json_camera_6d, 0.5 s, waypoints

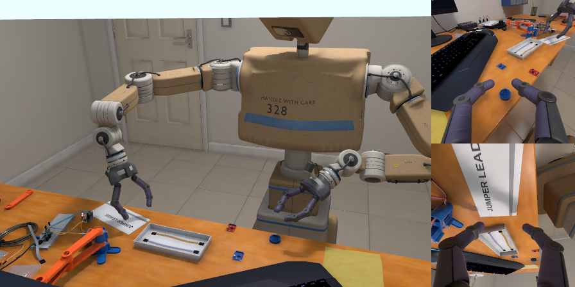R -239 198 1127, 34 93 12, 67 -33 67, 69, tips 0 -42 146, 0 43 147. L 189 191 1020, -80 57 -18, -43 -34 84, 30, tips 0 23 146, 0 -23 147. Camera 672, -4 -92 -40
{"right": {"position": [-0.239, 0.198, 1.127], "rotation": [-0.662, 0.151, 0.734, 0.666, -0.330, 0.669], "gripper": 0.069, "thumb": [0.000, -0.042, 0.146], "index": [0.000, 0.043, 0.147]}, "left": {"position": [0.189, 0.191, 1.020], "rotation": [-0.417, -0.749, -0.516, -0.427, -0.340, 0.838], "gripper": 0.030, "thumb": [0.000, 0.023, 0.146], "index": [0.000, -0.023, 0.147]}}

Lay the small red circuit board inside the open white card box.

{"right": {"position": [-0.154, 0.190, 1.111], "rotation": [-0.407, 0.069, 0.911, 0.884, -0.219, 0.412], "gripper": 0.032, "thumb": [0.000, -0.023, 0.146], "index": [0.000, 0.024, 0.147]}, "left": {"position": [0.189, 0.191, 1.021], "rotation": [-0.416, -0.749, -0.516, -0.428, -0.339, 0.838], "gripper": 0.030, "thumb": [0.000, 0.024, 0.147], "index": [0.000, -0.023, 0.147]}}
